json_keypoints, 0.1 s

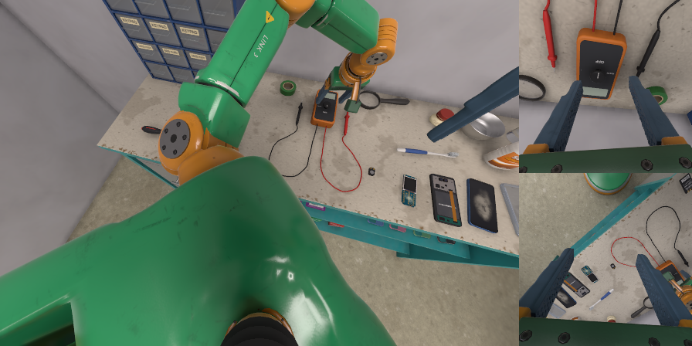R 280 6 379, 0 0 -100, 0 100 0, 80. L 475 301 102, 22 31 -93, -86 51 -3, 59. Camera 83 51 509, 19 33 -92, 87 -50 0
{"right": {"points": [280.1, 5.7, 498.5, 280.3, -44.4, 378.6, 280.3, 55.6, 378.5]}, "left": {"points": [449.4, 264.4, 213.3, 441.3, 321.4, 100.8, 509.3, 281.4, 103.4]}}

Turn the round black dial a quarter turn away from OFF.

{"right": {"points": [279.5, 6.2, 498.6, 279.6, -43.6, 378.5, 279.5, 56.4, 378.7]}, "left": {"points": [456.4, 259.4, 211.0, 447.3, 317.4, 99.2, 516.3, 279.0, 101.5]}}
